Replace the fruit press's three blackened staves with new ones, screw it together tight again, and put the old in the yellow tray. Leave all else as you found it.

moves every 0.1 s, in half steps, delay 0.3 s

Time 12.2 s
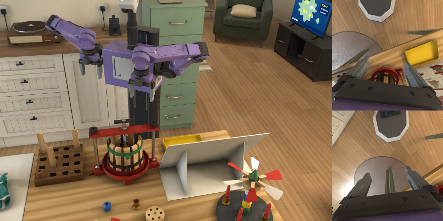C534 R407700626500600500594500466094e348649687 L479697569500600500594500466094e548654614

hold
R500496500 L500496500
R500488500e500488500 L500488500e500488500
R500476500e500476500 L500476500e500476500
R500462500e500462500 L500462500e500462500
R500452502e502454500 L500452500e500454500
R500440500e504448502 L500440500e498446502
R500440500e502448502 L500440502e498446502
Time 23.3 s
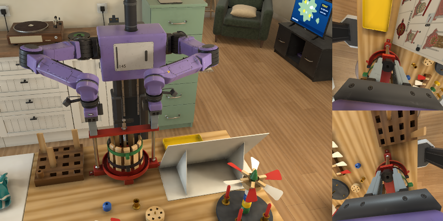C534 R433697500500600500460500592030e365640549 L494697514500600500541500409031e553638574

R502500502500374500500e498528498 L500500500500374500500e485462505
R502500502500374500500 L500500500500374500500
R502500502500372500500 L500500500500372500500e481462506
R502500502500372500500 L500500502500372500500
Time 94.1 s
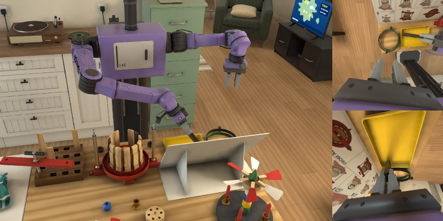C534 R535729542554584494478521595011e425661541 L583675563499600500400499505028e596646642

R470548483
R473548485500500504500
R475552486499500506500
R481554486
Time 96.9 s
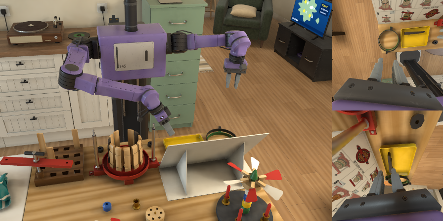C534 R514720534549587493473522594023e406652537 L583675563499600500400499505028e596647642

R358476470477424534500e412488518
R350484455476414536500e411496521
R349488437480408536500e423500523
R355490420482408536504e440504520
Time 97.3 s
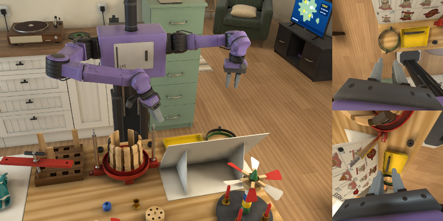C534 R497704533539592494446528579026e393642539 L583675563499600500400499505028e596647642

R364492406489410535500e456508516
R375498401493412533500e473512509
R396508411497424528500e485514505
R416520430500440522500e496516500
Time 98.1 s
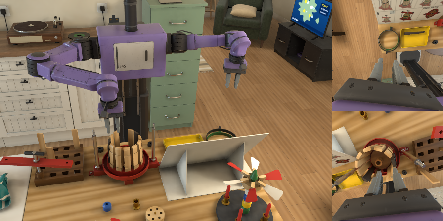C534 R449703505502600500401502483030e374645544 L583675563499600500400499505028e596647642

R500502500
hold
hold
hold
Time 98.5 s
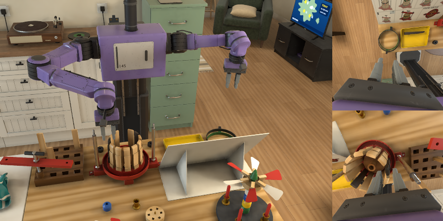C534 R447708503500600500402500478030e374647543 L583675563499600500400499505028e596647642

hold
R500516500
R500530502500498500500
R500540502
R500536500
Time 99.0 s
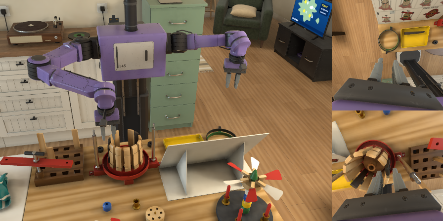C534 R447708504500600500402500479030e374647543 L583675563499600500400499505028e596647642

R500524500
R500510500500500500470
hold
hold
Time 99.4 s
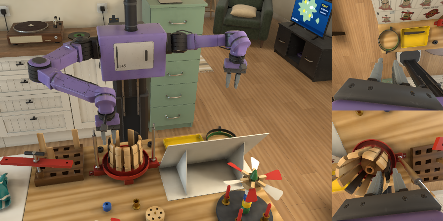C534 R447714504500600500403500478030e374650543 L583675563499600500400499505028e596647642

R500500500
R500496500
R500480500
R500456502
R500430502e500472502
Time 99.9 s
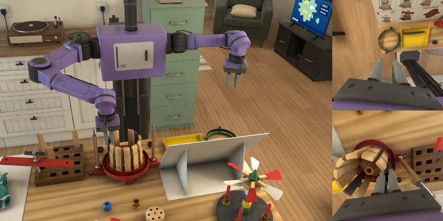C534 R447715504500600500403500478011e374650543 L583675563499600500400499505028e596647642

R500410502e500464504
R500390500e504454504
R500376500e505444507
R502370500e511440507
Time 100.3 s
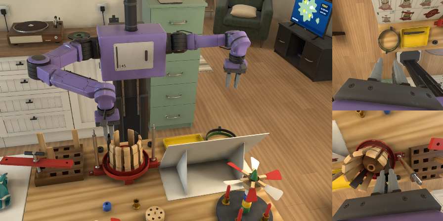C534 R447706504500600500403500478011e374647544 L583675563499600500400499505028e596647642

R504376502e515440508
R511398509500494500500e515452508
R524422520498486496500
R552456543499470490500
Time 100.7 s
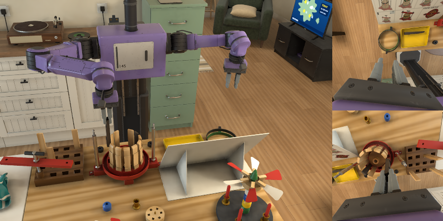C534 R448684504500600500403500478011e374638545 L583675563499600500400499505028e596647642

R578480566497454486500
R600508584494442481500e522522484
R611526593490436479500e526538478
R617540596488432477500e537550473
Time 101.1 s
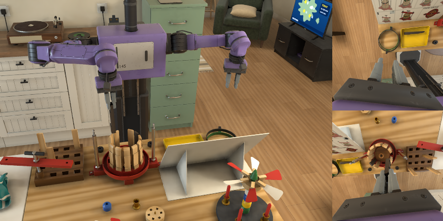C534 R456671511505600499408505462011e378631545 L583675563499600500400499505028e596647642

R622546592486432477500e551552473
R626550585484432476500e567556472
R631552579480432476500e577560475
R636552570478432478500e591566479
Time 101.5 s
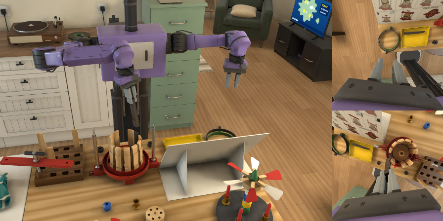C534 R474675526517599497428510431011e382636542 L583675563499600500400499505028e596647642

R641552562476434478500e596570485
R644550552474436477500e605568496
R644554544470438477500e604572506
R643560538468440479500e599568514
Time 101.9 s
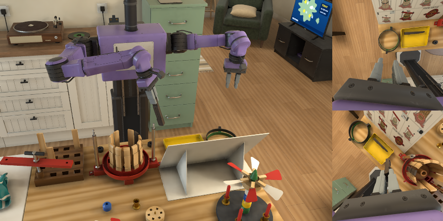C534 R498685540531595496465508407011e396646538 L583675563499600500400499505028e596647642

R635572533470444479500e594572523
R612584527473454483500e576572527
R585590518479466486500e552568527
R547586511485482490500e526556521
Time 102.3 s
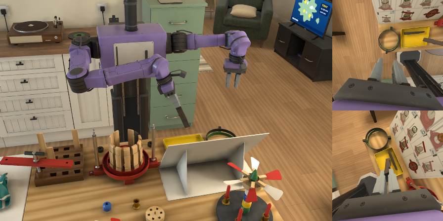C534 R524695548545589495504492400011e415658538 L583675563499600500400499505028e596647642

R520572504492492495500e509542513
R504546500
hold
hold
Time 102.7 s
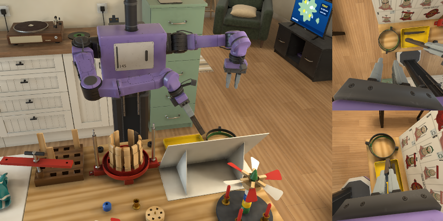C534 R538710551552585494522479405011e427670543 L583675563499600500400499505028e596647642

hold
hold
hold
hold
R498528500500502498500
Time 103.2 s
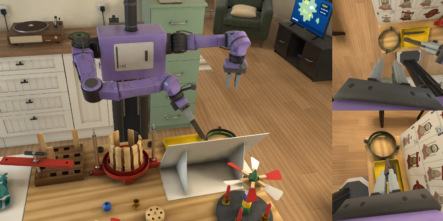C534 R539714551552585494523479405011e427673544 L583675563499600500400499505028e596647642

R498556500500504498500
R496568500e495534510
R494556497500504500500e495530510
R482544494499504506500e491520505
R467536489499504512500e486506499
R455534484496502516500e482500494
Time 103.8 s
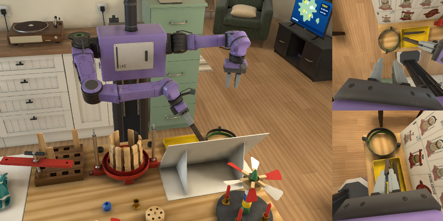C534 R538722551553585493521479405011e426676544 L583675563499600500400499505028e596647642

R450542481496504520500e484498494
R452548481496504522500e492500497
R458552480498504524500e498500500
R464554480498504524500e504502502
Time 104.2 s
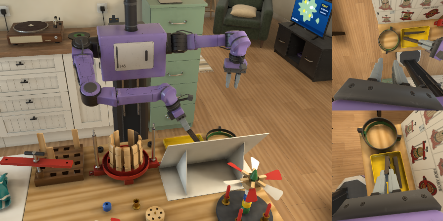C534 R533730549548587491520479404011e422678544 L583675563499600500400499505028e596647642

R468556481496504522500e510506505
R472558483496504522500e513508507
R475560484496504522500e519508510
R479560484496504522500e525510512
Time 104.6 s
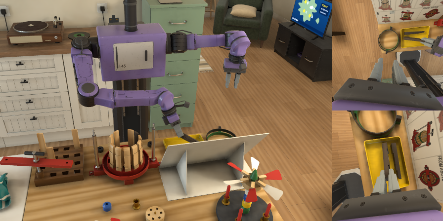C534 R526737546539591488520479404011e422679544 L583675563499600500400499505028e596647642

R485554487496504520500
R491538491
hold
hold
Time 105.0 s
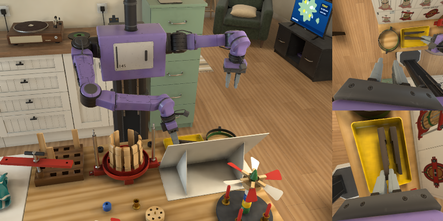C534 R521748543526595485519479404011e425681546 L583675563499600500400499505028e596647642

R498502500500500504500
hold
hold
R498502500500500504512
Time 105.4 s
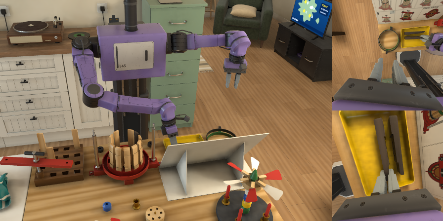C534 R520752542523596484520479404011e426681547 L583675563499600500400499505028e596647642

hold
hold
hold
R500494502
R493470505
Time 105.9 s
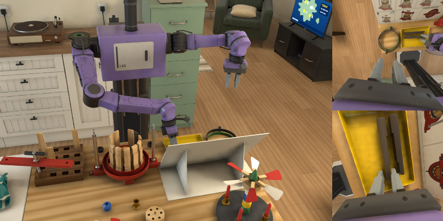C534 R520752542522596484520479404023e426681547 L583675563499600500400499505028e596647642

R487442509e483476484
R483424510e478468480
R481422508500502500500e480464480
R469418493506516501500e472456477
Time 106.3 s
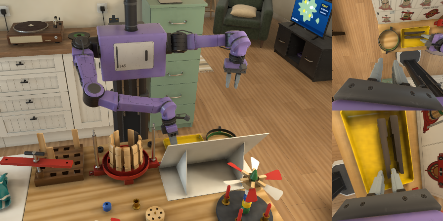C534 R520749542521596484520479404023e426680546 L583675563499600500400499505028e596647642

R450412475512532503503e458452476
R424406454520554504500e440444474
R405402443523568506500e428434475
R390402433523576508500e422424478
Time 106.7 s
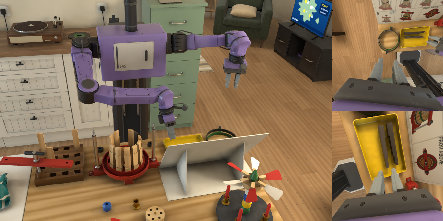C534 R515734543521596484515481403023e422674542 L583675563499600500400499505028e596647642

R386404431523580510503e419422486
R386412431521580512500e424424493
R394422433519578512500e432430501
R409446443515568512500e445446505
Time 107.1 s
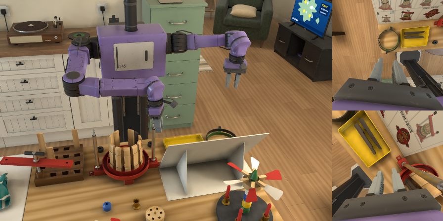C534 R498717532512599490474494404029e409662538 L583675563499600500400499505028e596647642

R428472457511552509500e463468504
R456506474507532507500e482492502
R479526486504516504500e490510501
R492528495
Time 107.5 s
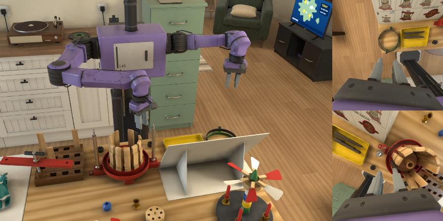C534 R480704521503600498434500425029e396650537 L583675563499600500400499505028e596647642

hold
hold
hold
hold
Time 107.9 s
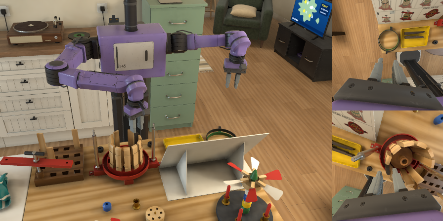C534 R475708518500600500426500432029e394650538 L583675563499600500400499505028e596647642

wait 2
R502516500
R502530500
R502540502
R500536500500500502500
R500524500
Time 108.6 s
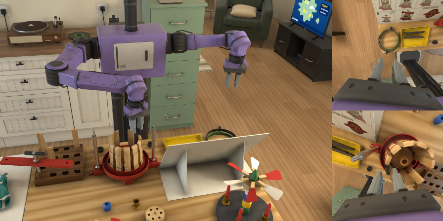C534 R476708518500600500426500432029e394650538 L583675563499600500400499505028e596647642

R500510500500500500471
hold
hold
R498500500
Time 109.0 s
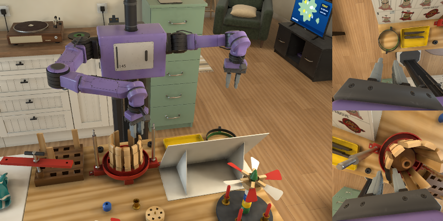C534 R476715519499600500426500432029e395653537 L583675563499600500400499505028e596647642

R498496500
R500480500
R500458500e500482500
R500432500e502470500
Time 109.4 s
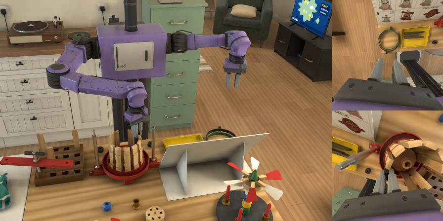C534 R476715519500600500426500432011e394653537 L583675563499600500400499505028e596647642

R500414500
R500394500
R500380502
R500374502e507432511
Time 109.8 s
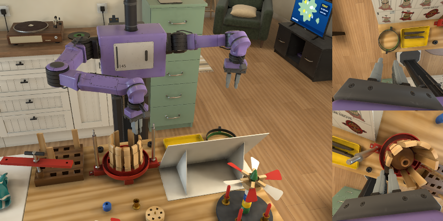C534 R476706518500600500426500432011e394648538 L583675563499600500400499505028e596647642

R502380502e513438511
R508404505500496500500e515454510
R521430510500490496500
R548468527501478488500
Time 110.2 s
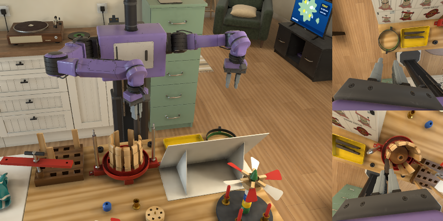C534 R476688519500600500426500432011e394638539 L583675563499600500400499505028e596647642

R576496544502464482500
R601528558500452476500
R616550566499444472500e556576483
R622568570497442468500
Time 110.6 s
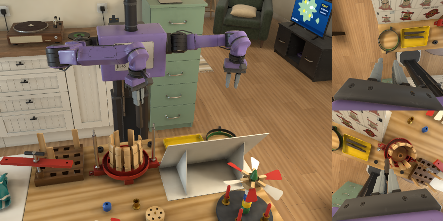C534 R479673521503600500431502428011e398632540 L583675563499600500400499505028e596647642

R622574570495444467500
R620578568491446467500
R618580568489446467500e561598510
R616584568487448467500e561604518
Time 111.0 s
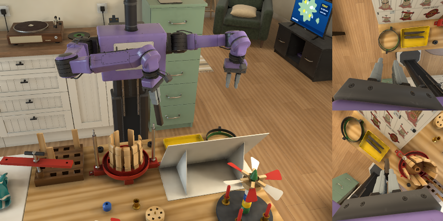C534 R499681532518598504459511409011e407643538 L583675563499600500400499505028e596647642

R612584565485450466500e558600526
R599582558485456470500e549584529
R582576548486464475500e539572530
R551570531492478483500e524558524
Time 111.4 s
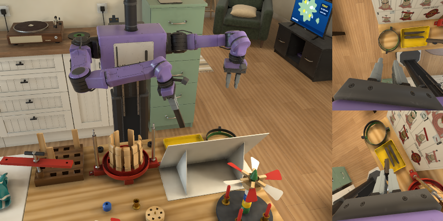C534 R521695544535593507494510401011e419660539 L583675563499600500400499505028e596647642

R527558515495488489500
R508536505
hold
R498504500
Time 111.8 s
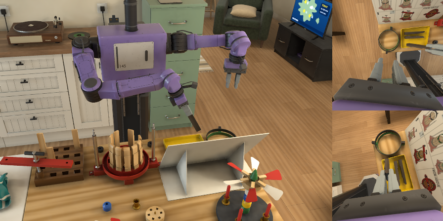C534 R537709554547588510519501402011e428673544 L583675563499600500400499505028e596647642

hold
hold
hold
hold
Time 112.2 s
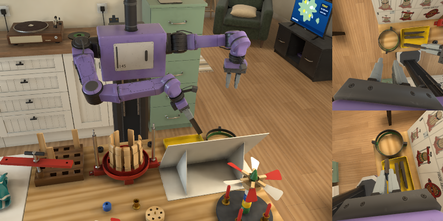C534 R538714554549587510521500402011e428676545 L583675563499600500400499505028e596647642

R500528498500498500500
R500554498500496500500e497530512
R500568498
R498558500
R482544496498500504500
R467536493497500510500
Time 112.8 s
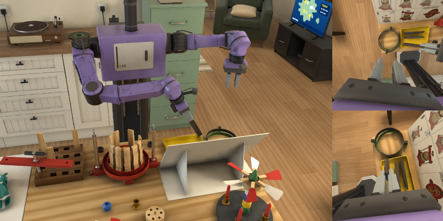C534 R538718554548587511522500402011e428678546 L583675563499600500400499505028e596647642

R453534489496500516500e482504494
R449542487496500522500e486504497
R451548487494500523500
R457552488494500523500
